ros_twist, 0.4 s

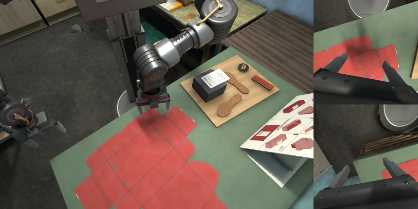R 441 -445 112, 0 0 -100, -23 97 0, 98. L 459 -17 93, 0 0 -100, 19 98 0, 104. Base. Camera 832 -104 727, -52 14 -84, 34 94 -5

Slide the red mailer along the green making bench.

right_twist: {linear: {x: 0.082, y: 0.140, z: -0.016}, angular: {x: 0.00, y: 0.01, z: 1.76}}
right_gripper: {position: 0.040}
left_twist: {linear: {x: 0.022, y: 0.038, z: -0.004}, angular: {x: 0.00, y: 0.00, z: -1.38}}
left_gripper: {position: 0.040}
cmd_vel: {linear: {x: 0.000, y: 0.000}, angular: {z: 0.000}}
